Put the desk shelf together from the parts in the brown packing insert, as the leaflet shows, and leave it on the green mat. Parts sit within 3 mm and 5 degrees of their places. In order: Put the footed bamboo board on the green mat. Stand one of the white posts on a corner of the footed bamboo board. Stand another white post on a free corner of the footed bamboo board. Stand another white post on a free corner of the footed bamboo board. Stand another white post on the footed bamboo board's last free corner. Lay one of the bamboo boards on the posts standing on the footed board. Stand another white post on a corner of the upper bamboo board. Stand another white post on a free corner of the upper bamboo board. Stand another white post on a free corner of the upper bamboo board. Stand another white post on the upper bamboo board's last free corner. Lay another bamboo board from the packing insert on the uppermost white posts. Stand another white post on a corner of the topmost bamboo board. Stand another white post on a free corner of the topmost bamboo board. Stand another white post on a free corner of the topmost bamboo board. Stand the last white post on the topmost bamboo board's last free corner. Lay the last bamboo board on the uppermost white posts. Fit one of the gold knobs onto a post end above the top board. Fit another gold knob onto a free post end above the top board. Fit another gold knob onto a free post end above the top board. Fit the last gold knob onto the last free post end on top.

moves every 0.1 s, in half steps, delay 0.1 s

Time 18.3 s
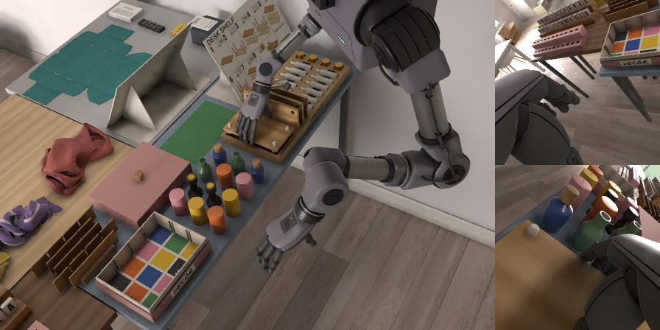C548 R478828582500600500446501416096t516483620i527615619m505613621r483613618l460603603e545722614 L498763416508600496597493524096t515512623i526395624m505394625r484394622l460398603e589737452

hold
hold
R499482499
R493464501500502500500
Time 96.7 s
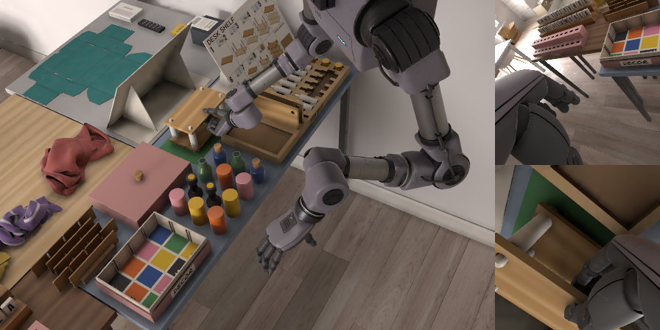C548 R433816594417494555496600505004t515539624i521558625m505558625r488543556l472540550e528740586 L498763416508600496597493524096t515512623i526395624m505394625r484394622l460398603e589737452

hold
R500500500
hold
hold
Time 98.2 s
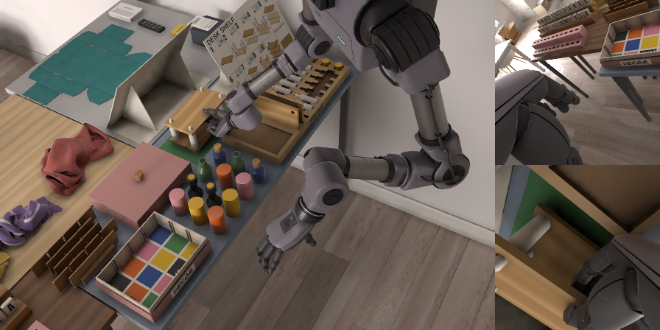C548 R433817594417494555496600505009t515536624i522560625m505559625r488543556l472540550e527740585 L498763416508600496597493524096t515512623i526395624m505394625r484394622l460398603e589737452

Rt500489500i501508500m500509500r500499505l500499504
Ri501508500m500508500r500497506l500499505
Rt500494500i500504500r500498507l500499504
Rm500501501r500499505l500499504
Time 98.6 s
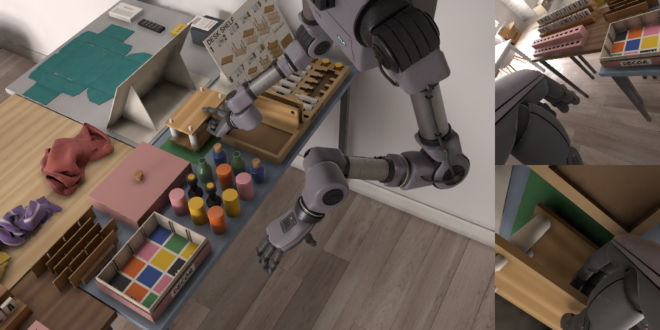C548 R433817594417494555496600505026t515527624i522567625m505567625r488541560l472539554e527740585 L498763416508600496597493524096t515512623i526395624m505394625r484394622l460398603e589737452

Rl500499504
R509500495r500500502l500499503
R522500485
R535500478
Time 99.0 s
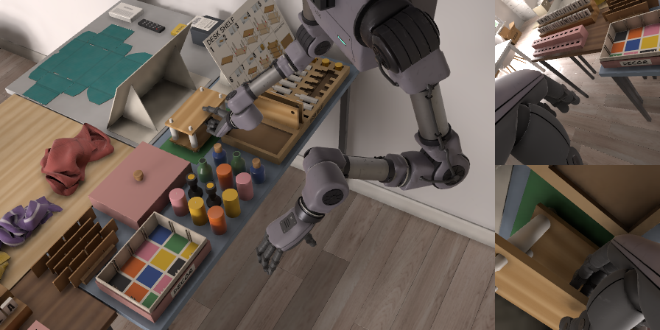C548 R433817594417494555496600505029t514525624i522568625m505568625r489540565l473538559e528740585 L498763416508600496597493524096t515512623i526395624m505394625r484394622l460398603e589737452

R537498479
R533480485500492506500
R526452495498478516500
R522440509501462518500
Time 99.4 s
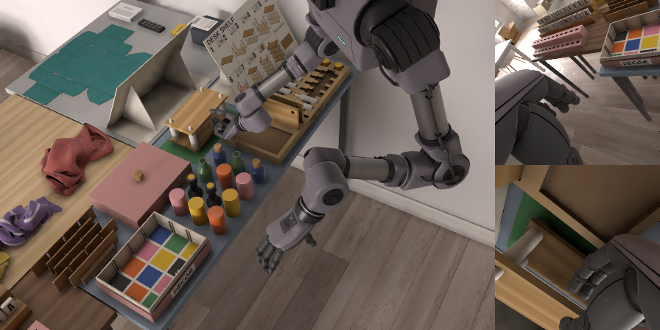C548 R440816589416493553494600505029t514525624i522568625m505568626r489540566l473538559e535739583 L498763416508600496597493524096t515512623i526395624m505394625r484394622l460398603e589737452

R521446522507446513500
R513458529508438506500
R510464534510434502500
R508468531510436496500
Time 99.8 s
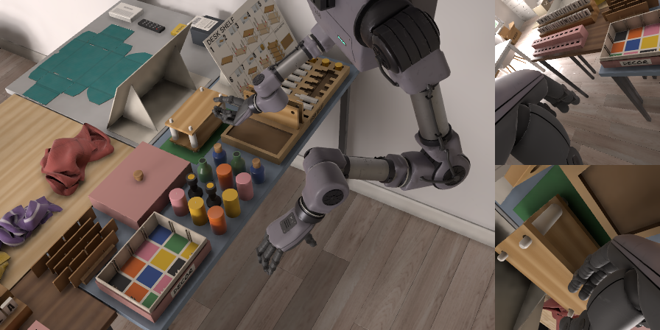C548 R444804591403484519484599503029t514525624i522568625m505568626r489540566l473538559e548730600 L498763416508600496597493523096t515512623i526395624m505394625r484394622l460398603e589737452

R508470531512436492500
R503472533510438488500
R505476534512440481500
R509484538515442475500
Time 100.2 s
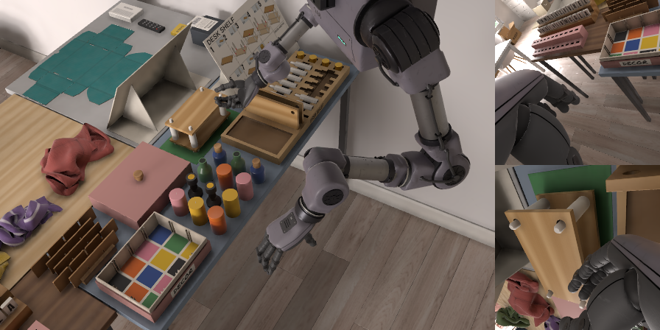C548 R446798596405490471489599503029t514525624i522568625m505568626r489540566l473538559e545715623 L498763416508600496597493523096t515512623i526395624m505394625r484394622l460398603e589737452

R514494544519448471500
R520498550519454465500e433422560
R522496553520458460500
R525496553524462455500
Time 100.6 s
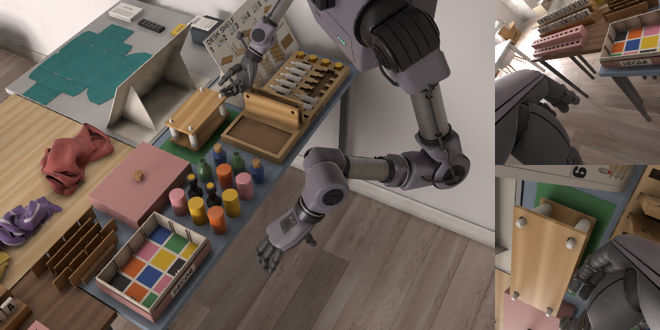C548 R450797605425516436508598515029t514525624i522568625m505568626r489540566l473538559e531697640 L498763416508600496597493523096t515512623i526395624m505394625r484394622l460398603e589737452

R525496556525464454500
R528498556528470454500
R525500553530476458500
R524504543525482468500
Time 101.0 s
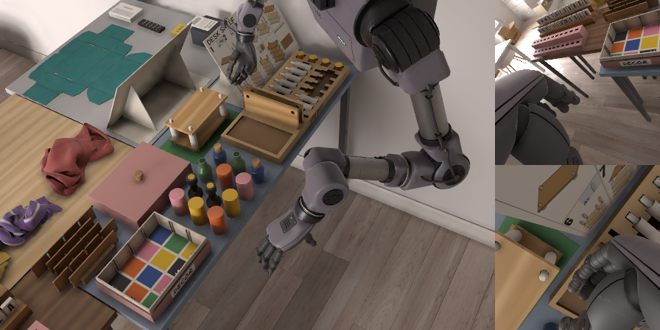C548 R458797616456551426534586539029t514525624i522568625m505568626r489540566l473538559e514680647 L498763416508600496597493524096t515512623i526395624m505394625r484394622l460398603e589737452

R517504530516488479500
R512502516509494489500
hold
R500500500
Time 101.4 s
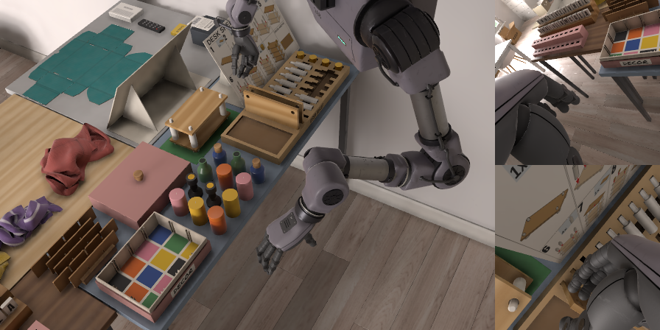C548 R463798624473567431544573553029t514525624i522568625m505568626r489540566l473538559e509678647 L498763416508600496597493524096t515512623i526395624m505394625r484394622l460398603e589737452

hold
hold
Rt500499501i500503501m500499499
Rt500490502i501512502m500489492
Rt500477502i502525502m500478476
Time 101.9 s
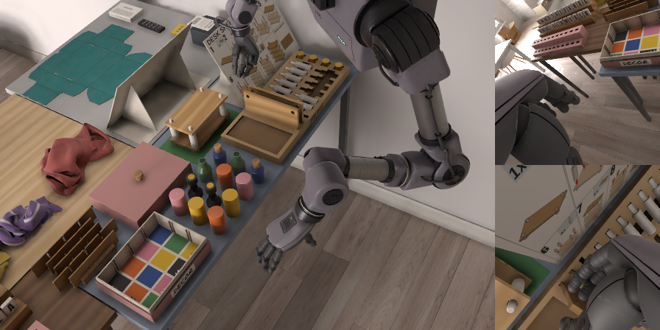C548 R463798624474567431544572553030t514524625i523570626m505567625r489540566l473538559e509678647 L498763416508600496597493524096t515512623i526395624m505394625r484394622l460398603e589737452

Rt501469499i503529499m500480462
Rt501474497i502523497m500488464
Rm500496478
hold
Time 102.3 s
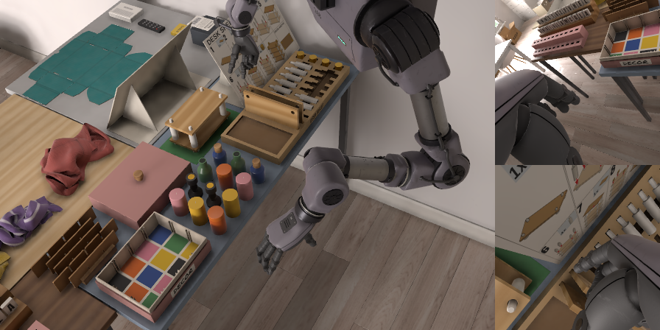C548 R463798624474567431544572553067t515492624i526603625m505544582r489540566l473538559e509678647 L498763416508600496597493524096t515512623i526395624m505394625r484394622l460398603e589737452

Rm500500495
Ri500499500m500501496
Rt500503501i500496501
Rt500507501i500494500m500500499
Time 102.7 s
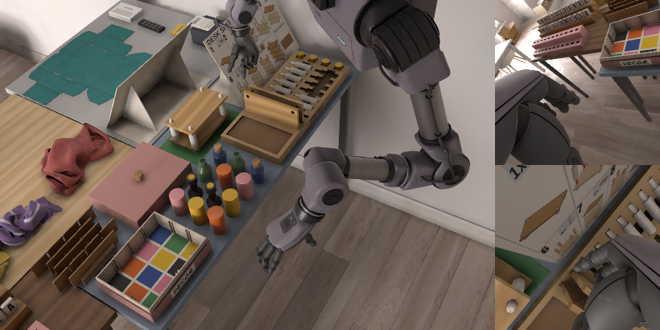C548 R463798624474567431544572553069t515488623i525601626m505544575r489540566l473538559e509678647 L498763416508600496597493524096t515512623i526395624m505394625r484394622l460398603e589737452

Rt500510501i500494499
Rt500510500i500494499
Rt499510500i499493499
Rt499510500i499491500
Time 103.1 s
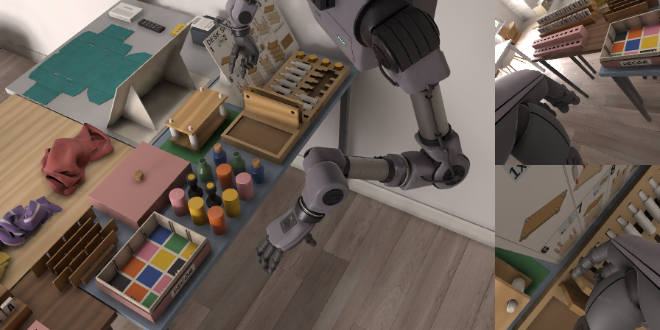C548 R463798624474567431544572553053t515500624i525592626m505544574r489540566l473538559e509678647 L498763416508600496597493524096t515512623i526395624m505394625r484394622l460398603e589737452

Rt500511500i499490500
Rt500511500i499490500
Rt500510500i499490500
Rt500509500i499489500
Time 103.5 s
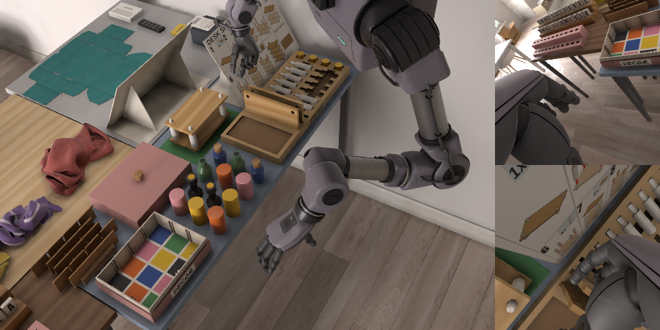C548 R463798624474567431544572553033t515513625i523579626m505544574r489540566l473538559e509678647 L498763416508600496597493524096t515512623i526395624m505394625r484394622l460398603e589737452

Rt500508500i499489500
Rt500508500i499495500
Rt500499500i500498500
Rt501509498i499488497m500500498r500500499l500500499
